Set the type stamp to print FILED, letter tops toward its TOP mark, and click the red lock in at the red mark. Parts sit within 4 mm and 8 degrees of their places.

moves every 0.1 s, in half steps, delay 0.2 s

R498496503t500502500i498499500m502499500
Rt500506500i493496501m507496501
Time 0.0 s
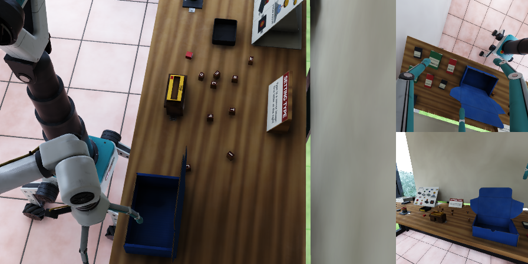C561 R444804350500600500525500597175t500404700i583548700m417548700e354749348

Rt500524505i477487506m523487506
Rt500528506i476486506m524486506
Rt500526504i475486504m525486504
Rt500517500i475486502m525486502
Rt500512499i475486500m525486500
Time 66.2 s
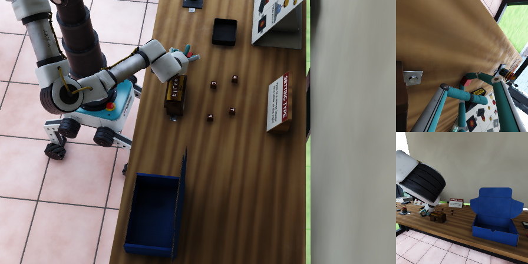C561 R493890546522571567522429567047t500553654i516508700m484509700e406806450

R492424470442490512500
R493424462428488514500
R491430459421488517500
R491436459417486519500e620456539
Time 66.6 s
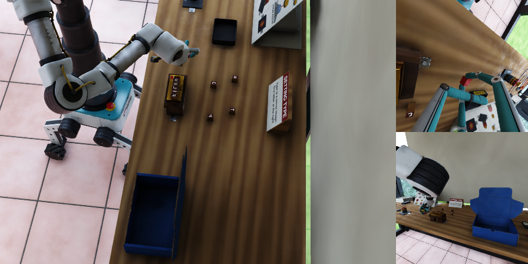C561 R492880541516586548521449584046t500553654i515507700m484509700e410801448

R489440457417486521500
R489446457416484523500
R489452457418484527500e630450580
R488458459417484529500e634426588
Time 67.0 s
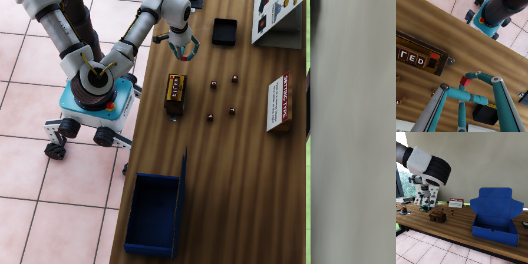C561 R490871530504600504517495598046t500553654i515507700m484509700e429794454

R490462460419486530500e634404595
R490470460424488529500e618402599
R490478463434490526500e595416597
R492488470449492522500e567436581
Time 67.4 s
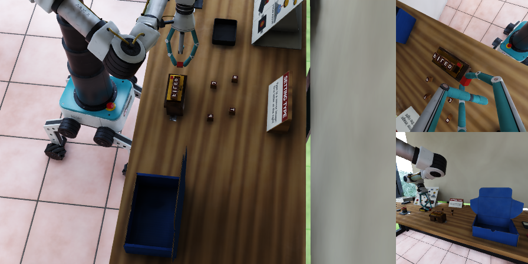C561 R487863520490590457505543590046t500553654i515507700m484509700e451783468

R494496478464494516500e546456566
R497500488480498510500e524474538
Re511488518
hold
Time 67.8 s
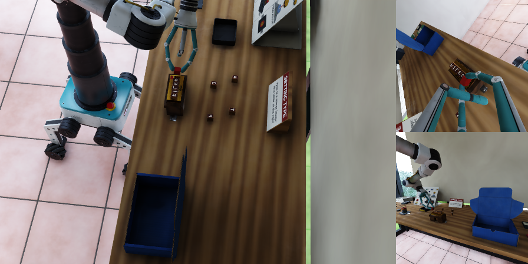C561 R485861513483572433494568573046t500553654i515507700m484509700e465771484

hold
hold
R497506500501504496500e500498497
R497514500500508493500e500496497
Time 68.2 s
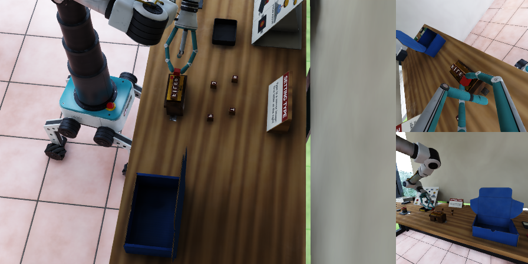C561 R485861512482570431493569572046t500553654i515507700m484509700e466769486

R497518498500508493500e503490502
R498516499e505486506
R498510499e507482508
R498506499e506480505
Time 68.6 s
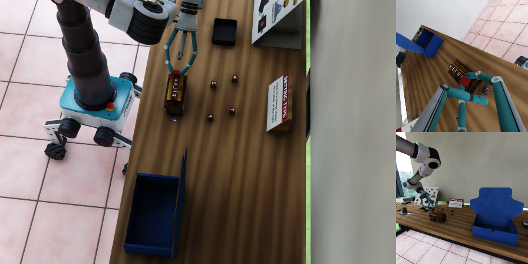C561 R485863512482571432498569573046t500553654i515507700m484509700e467769486

R498504499e507482508
R497504500e507482508
R499504502e504490505
R500502503e502496504
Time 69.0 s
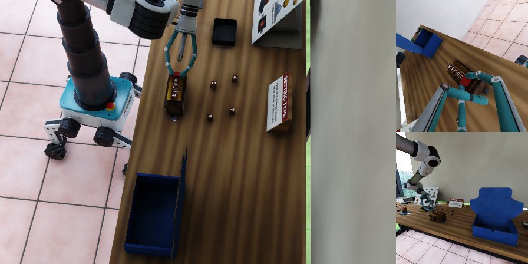C561 R485865511482571432499569573046t500553654i515507700m484509700e468766488

R502500501500500497500
R502500501499500494500
R498500503500500490500
R495500504499500484500
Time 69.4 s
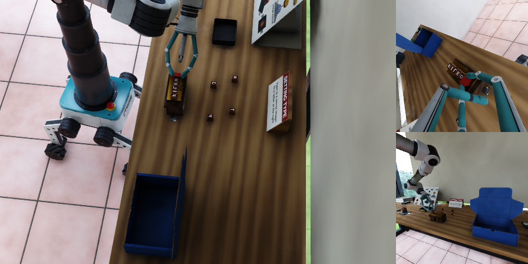C561 R485866511482571432499569573046t500553654i515507700m484509700e468764489

R492502504499500482500
R490504503499500482500
R490504503499500484500
R490504503498500486500
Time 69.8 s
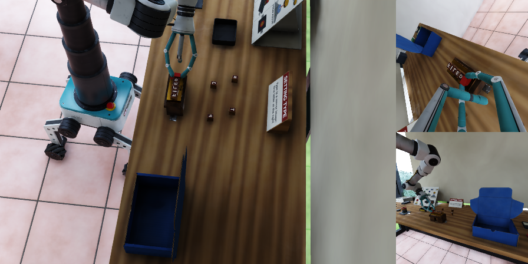C561 R485866511488572432504569572046t500553654i516507700m484509700e468764488

hold
R496500502499500494500
hold
hold
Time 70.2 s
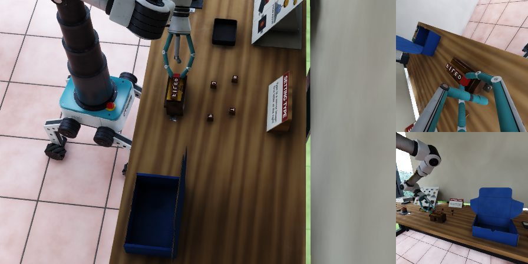C561 R484867511494572431510569572046t500553654i515507700m484508700e468765487

hold
Ri507504500m496502500
Ri511506500m495503500
Ri512507499m494504500
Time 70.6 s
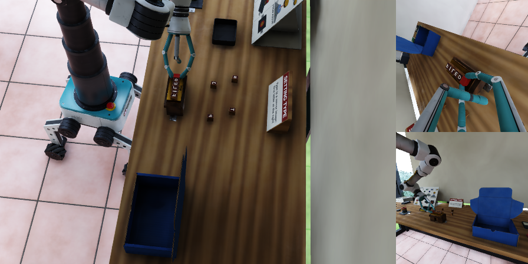C561 R484867511494573431511569572046t500553654i516507700m484508700e467765487

Ri502502500m498501500
Ri495499500m502499500
Ri489497501
Ri489496501
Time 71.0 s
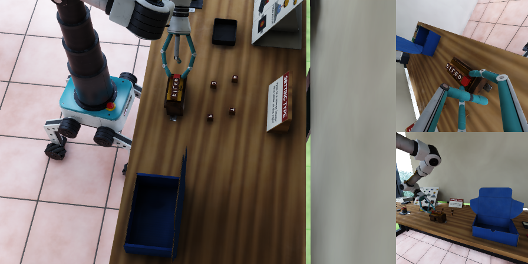C561 R484867511494573431511569572057t500553654i525512699m479512700e467765486

Ri497499500
Ri503501499
Ri507503498
Ri505502499
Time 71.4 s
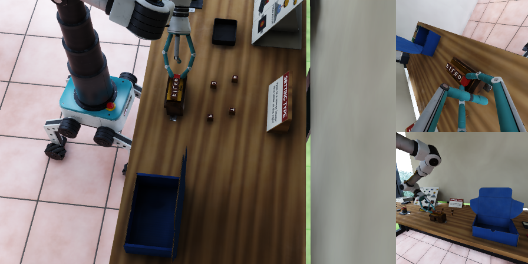C561 R484867511494573431511569572049t500553654i516509700m481510700e467765487

Ri501501500
Rm500501500
hold
R499494504510500500500
R499486504529498501500
R502480504544496500500
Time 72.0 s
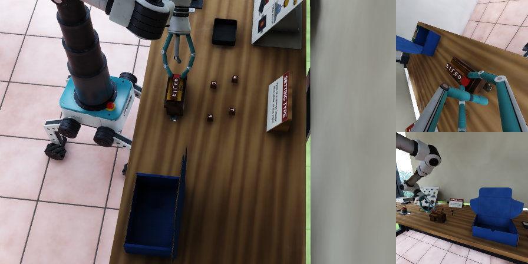C561 R484867511494573431511569572053t500553654i520512699m481511700e467765487

R500480503547496500500
R500484503537496500500
R501490506523498499500
hold
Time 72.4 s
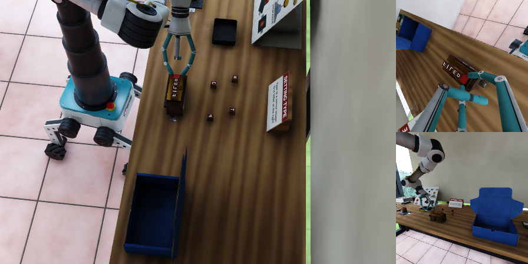C561 R485866513495585448509553584053t500553654i520512699m481511700e462761474

hold
hold
hold
Rt500491512i507504501m492504500
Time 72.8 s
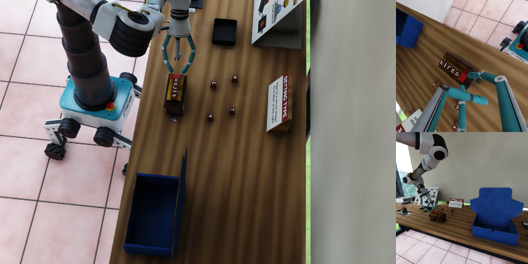C561 R485865514496590456508544590053t500553654i520512699m481511700e459759469

Rt500483519
Rt500482518i506503500
Rt500480517
Rt500479516
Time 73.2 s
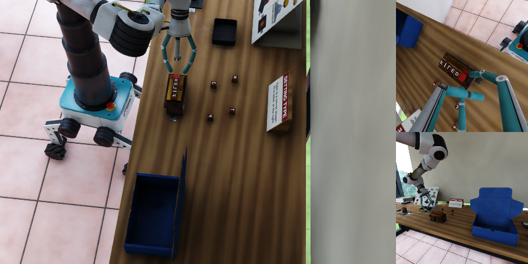C561 R485865514496590456508544589055t500544666i525515700m475514700e459759469

Rt500478514
Rt500476512
Rt500480510
Rt500486507
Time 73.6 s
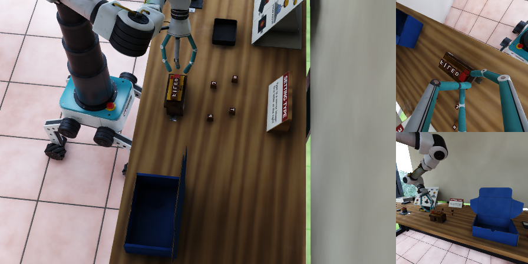C561 R485865514496590456508544589039t500516688i527515699m474515700e459759469

hold
hold
R499506502
R499514502e502504504
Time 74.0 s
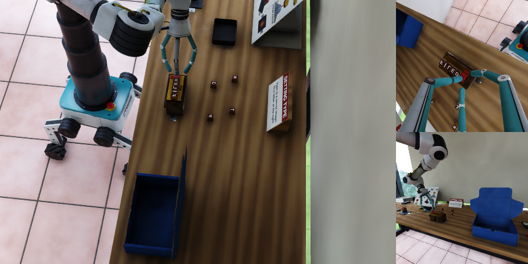C561 R485865514496590456508544589032t500495699i527515699m474515700e459759469

R499520502
R499520502
R498520503
R496524502t500502500
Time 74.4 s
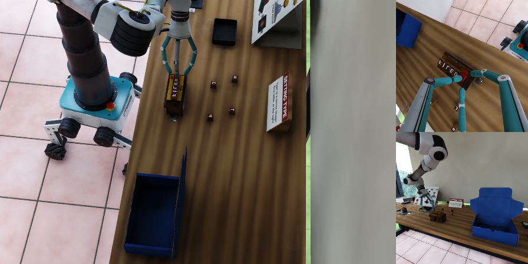C561 R485867513496590456509544589033t500493699i527515699m474515700e459760469

R497530500t500506500
R496534499t500509500
R497538498t500511500
R496540495t500511500
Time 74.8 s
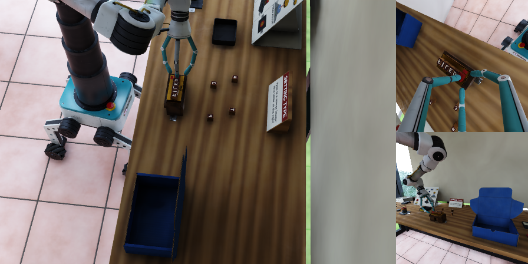C561 R485868514496589455509545589036t500489700i527515699m474515700e459761470

R496542495t500512500
Rt500514499
Rt500516497
R495540489t500519495
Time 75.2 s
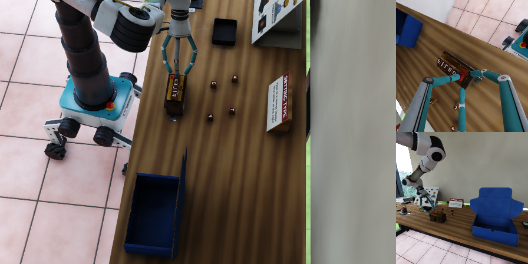C561 R485868515496588453509547588037t500487702i527515699m474515700e460761472

R494530491t500522493
R496516492t500522493
R495504496t500521493
R496492499t500520494
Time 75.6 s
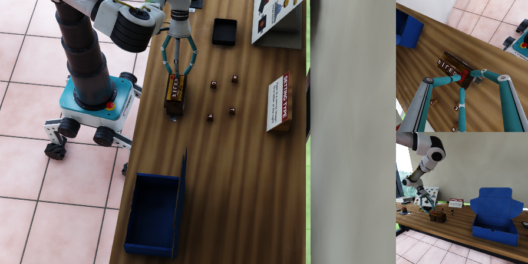C561 R485868514496588453509547588035t500491700i527515699m474515700e460761472

R496484505
R497482508t500511497
R497484508t500495502
Rt500486505
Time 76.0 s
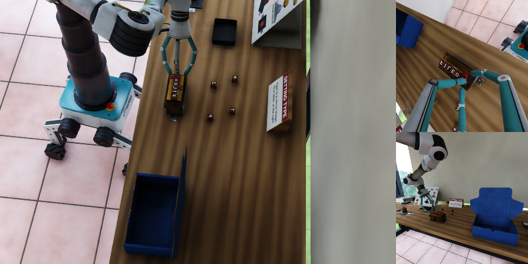C561 R485866513495590456508545589035t500509694i527515699m474515700e459760469

Rt500487504
Rt500493502
Rt500497501
hold
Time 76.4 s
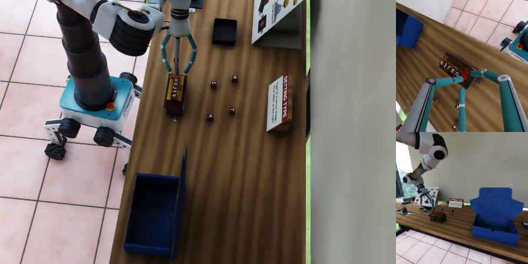C561 R485865514496590456508544589031t500496699i527515699m474515700e459759469

Rt500524489i490494500m509495500
hold
Rt500524487
Rt500522485i498499500
Rt500521484
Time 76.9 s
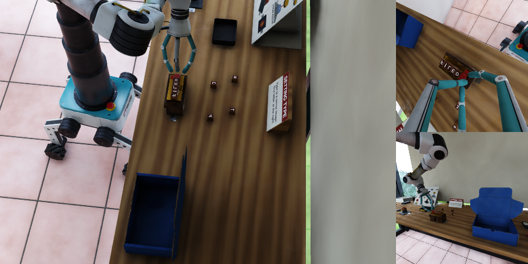C561 R485865514496590456508544589027t500515691i519511699m480511700e459759469

Rt500520483
Rt500515484
Rt500511486
Rt500506489
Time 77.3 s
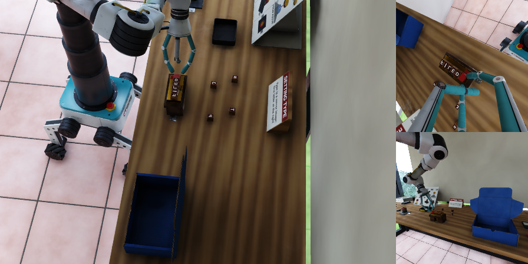C561 R485865514496590456508544589040t500539673i517510699m482510700e459759469

hold
hold
hold
R499500502487500501500
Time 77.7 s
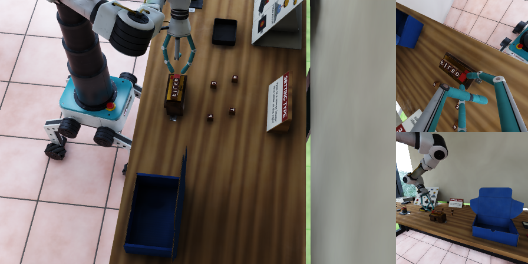C561 R485865514496590456508544589050t500554654i517510699m482510700e458759469

R497504500476500502500
R499510502462500504500
R499512502455500504500e549522593
R499514502458500504500
R499512502466500502500
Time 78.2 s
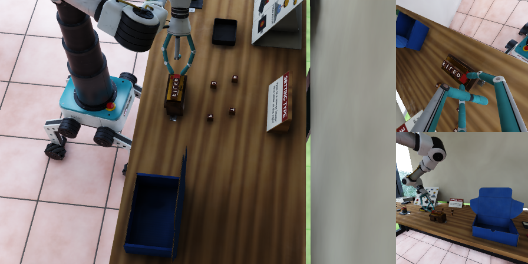C561 R485865512494584447508554584050t500554654i517510699m482510700e462761475

R497510500
R498506499
hold
hold
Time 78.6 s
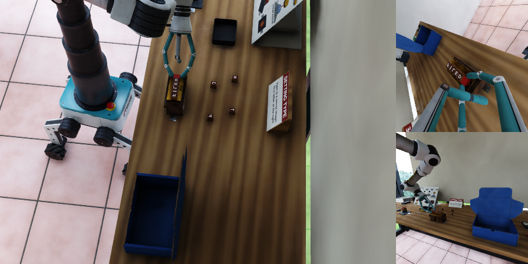C561 R485867511493571430507570571050t500554654i517510699m482510700e468765489

hold
Rm500500499
Rm501500499
hold
R498498503i498499500m502499500
